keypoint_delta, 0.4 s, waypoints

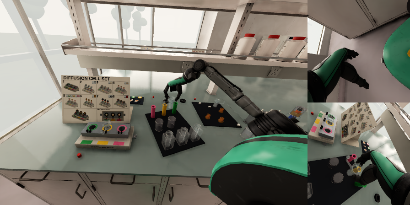R 121 296 516, 0 100 1, -89 0 46, 34, tips 15 22 124, 24 73 125, 7 71 125, -10 42 56, -22 42 51. L -312 926 -181, -7 98 -20, 47 -14 -87, 96, tips 15 12 123, 21 -106 124, 4 -106 125, -13 -107 122, -28 -104 102. Base. Head -32 28. Camera 1344, 3 54 84, 100 -5 0

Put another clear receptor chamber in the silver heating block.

R499500501488500506514501493t502516496i499490498m500493498r500500500l501500500 L500500500500500500500501500 B495498541
